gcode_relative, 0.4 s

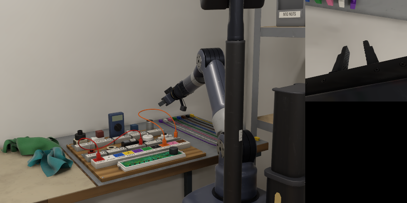R 754 -218 127, 88 -3 -48, -15 93 -34, 34. Base. Camera -724 911 547, 79 -57 -22, -59 -81 -3

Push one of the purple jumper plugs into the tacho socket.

G91 G1 X27.3 Y-12.3 Z-31.7 A11.7 B4.1 C-10.1 S33.8
